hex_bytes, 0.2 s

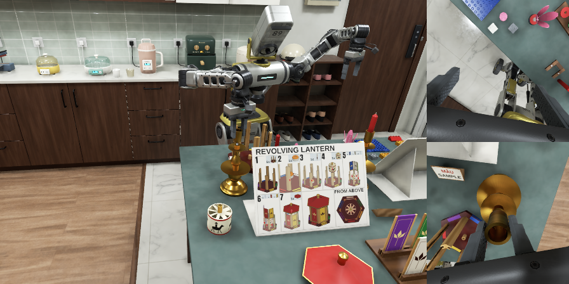R 109 490 999, 1 100 1, -88 2 -47, 32. L 700 373 1469, 0 100 0, -77 0 -64, 110. Base. Camera 746, 1 47 88, 100 -3 0

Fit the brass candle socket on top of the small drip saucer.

802807853800800800FFF800800800800800800000800800800
